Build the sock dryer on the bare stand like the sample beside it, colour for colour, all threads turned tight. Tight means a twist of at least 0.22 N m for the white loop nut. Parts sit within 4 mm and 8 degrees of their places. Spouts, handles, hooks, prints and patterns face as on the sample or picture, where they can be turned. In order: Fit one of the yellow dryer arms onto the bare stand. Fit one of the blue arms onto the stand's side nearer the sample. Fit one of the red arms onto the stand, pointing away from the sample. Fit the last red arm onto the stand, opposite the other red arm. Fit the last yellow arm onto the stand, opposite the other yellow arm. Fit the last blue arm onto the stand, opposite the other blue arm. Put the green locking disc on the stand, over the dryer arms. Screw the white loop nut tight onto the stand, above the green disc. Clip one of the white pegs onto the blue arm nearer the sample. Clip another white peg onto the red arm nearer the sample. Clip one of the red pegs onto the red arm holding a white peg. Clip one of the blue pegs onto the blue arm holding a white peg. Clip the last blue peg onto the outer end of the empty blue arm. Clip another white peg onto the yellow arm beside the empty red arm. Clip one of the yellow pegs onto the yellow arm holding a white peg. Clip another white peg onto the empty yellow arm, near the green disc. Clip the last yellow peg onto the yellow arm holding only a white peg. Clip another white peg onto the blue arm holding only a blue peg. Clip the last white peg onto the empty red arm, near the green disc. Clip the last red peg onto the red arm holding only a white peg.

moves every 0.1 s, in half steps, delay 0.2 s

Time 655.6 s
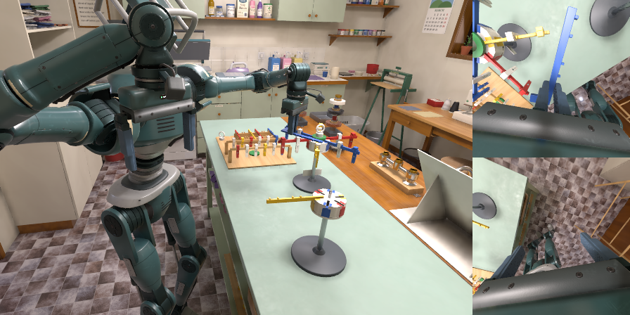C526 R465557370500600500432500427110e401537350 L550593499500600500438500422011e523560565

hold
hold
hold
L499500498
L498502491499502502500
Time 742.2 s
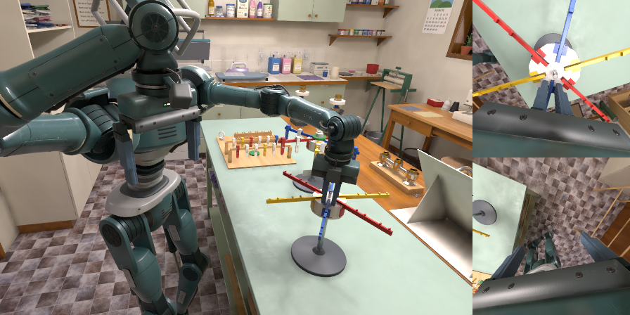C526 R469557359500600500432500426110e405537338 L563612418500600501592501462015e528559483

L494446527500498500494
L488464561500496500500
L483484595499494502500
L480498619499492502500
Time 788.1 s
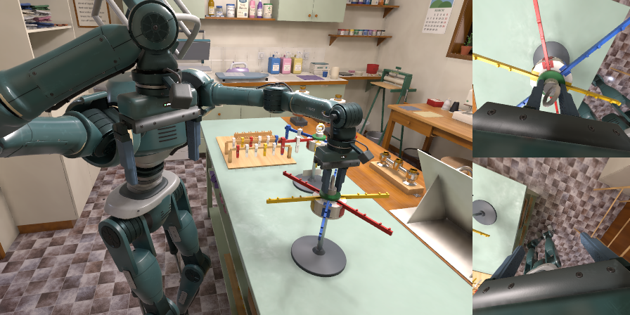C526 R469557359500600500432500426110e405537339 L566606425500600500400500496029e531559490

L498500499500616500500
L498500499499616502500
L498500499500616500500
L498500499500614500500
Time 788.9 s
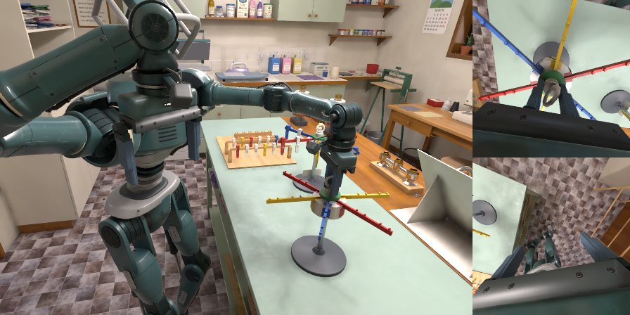C526 R469557359500600500432500426110e405537339 L566606425500600500505500600029e531559491

L498500499500608500500
L498500499500568500500
L498500499500528500500
hold
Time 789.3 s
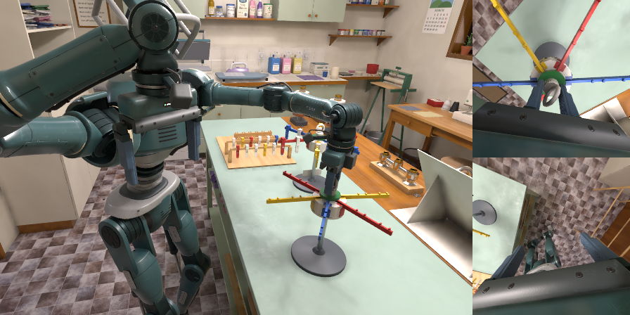C526 R469557359500600500432500426110e405537339 L566606425500600500573500568029e531559490

hold
L498500499500500500523
hold
hold
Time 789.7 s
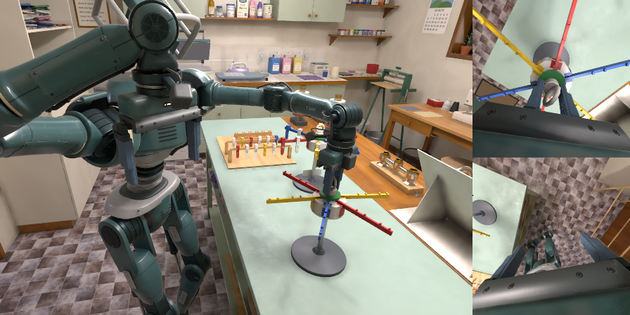C526 R469557359500600500432500426110e405537339 L566606425500600500577500564029e531559490

L502500501500498500500
hold
hold
L500500500500492500500
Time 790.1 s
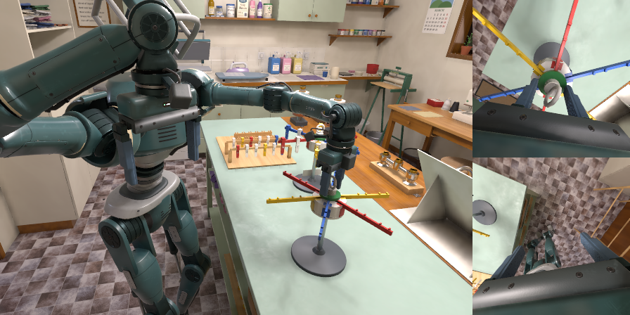C526 R468557359500600500432500426110e405537339 L566606425500600500577500564052e531559490

L500500500500454500500
L500500500500414500500
L500500500500392500500
L500500500500388500500
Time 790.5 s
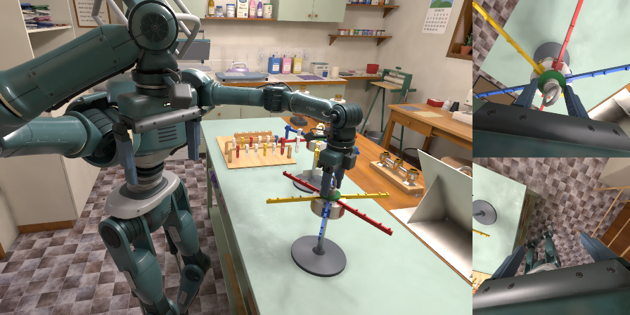C526 R469557359500600500432500426110e405537339 L566607425499600500561500579052e531559490

L500500500500386500500
L500500500500386500500
L500500500500386500500
L500500500500386500500
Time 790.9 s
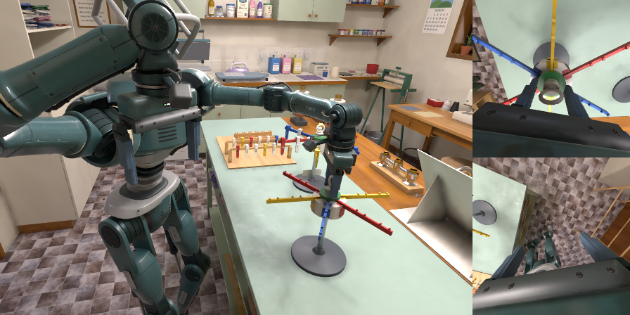C526 R469557359500600500432500426110e405537339 L566607425500600500485500599052e531559491

L500500500500386500500
L500500500500388500500
L500500500500388500500
L502500501500388500500
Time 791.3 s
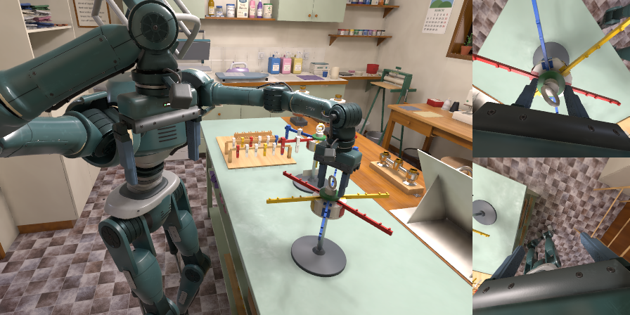C526 R469557359500600500432500426110e405537339 L566607425500600499417500556052e531559491

L502500501502386501500
L500500500502386501500
L501500498500388500500
L500500500500388500500
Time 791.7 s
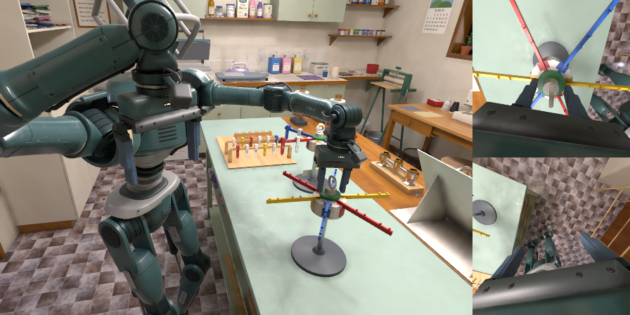C526 R469557359500600500432500426110e405537339 L566607425500600500402500478052e531559490

L500500500500388500500
L500500500500386500500
L500500500500386500500
L499500502500388500500
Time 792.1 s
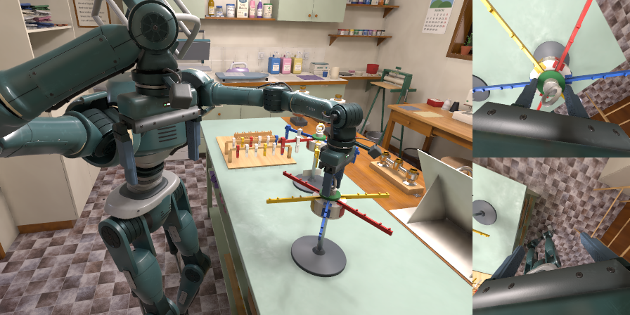C526 R469557359500600500432500426110e405537339 L566607425500600500449500414052e531559490

L499500502502388501500
L500500500502386501500
L500500500500386500500
L500500500500388500500e501506502
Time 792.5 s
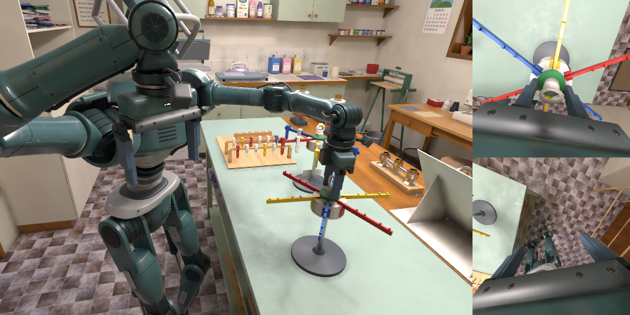C526 R469557359500600500432500426110e405537339 L566607425499600500528500404052e531559490

L500500500500388500500
L498502499500386500500
L498502499502388501500
L500500500502396501500
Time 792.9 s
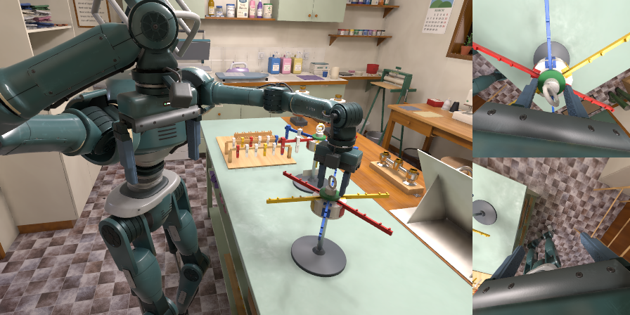C526 R469557359500600500432500426110e404536339 L566606425500600500590500456052e531560491

L500498500500432500500
hold
L500500500500496500500
hold
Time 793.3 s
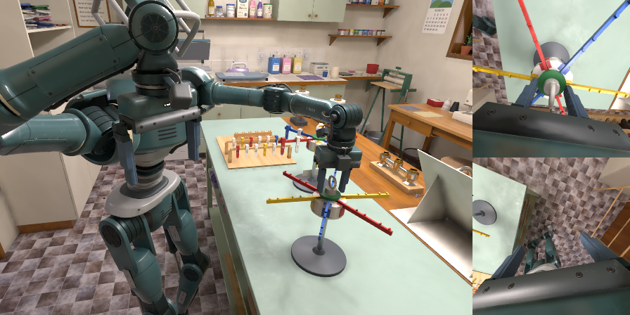C526 R469557359500600500432500426110e404536339 L566606425500600500599500514052e531560490

L500500500500500500466
hold
hold
hold
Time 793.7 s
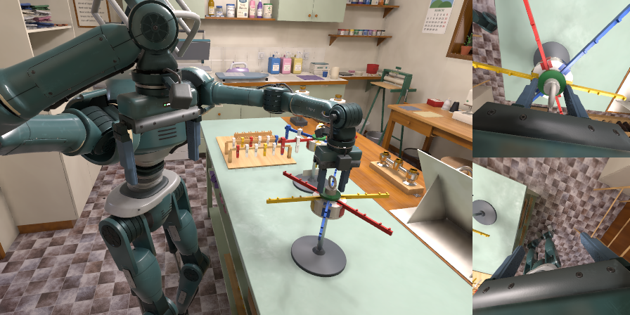C526 R469557359500600500432500426110e404536339 L566606425500600500599500515042e531560490

hold
hold
L498500499500508500500
L498500499500546500500
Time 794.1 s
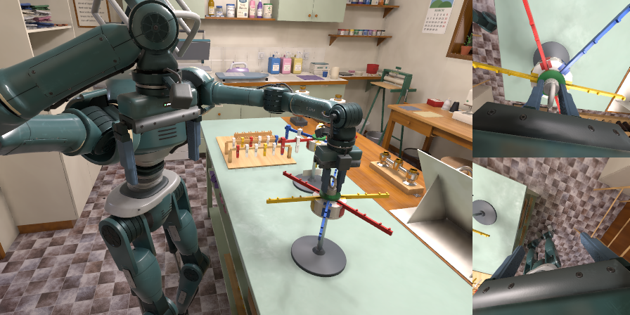C526 R469557359500600500432500426110e404536339 L566606425500600500599500515029e531560490

L500500500500588500500
L500500500500608500500
L500500500500614500500
L498500499500614500500
